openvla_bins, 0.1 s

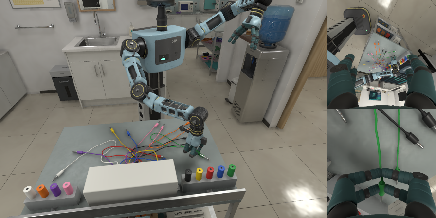R 146 213 886, 0 82 57, 64 -44 63, 0, tips 19 -4 107, 19 5 107, -19 11 107, -19 -10 107. L 411 -341 953, -33 88 33, 57 47 -67, 112, tips 19 66 131, 19 -66 131, -19 -66 131, -19 66 131. Base. Camera 734, -1 -82 -57

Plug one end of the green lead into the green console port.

110 123 125 128 144 139 0 128 128 128 128 128 128 128 128 128 128 128 128 128 128 128 128 128 128 255 128 128 128 128 128 128 128 128 128 128 128 128 128 128 128
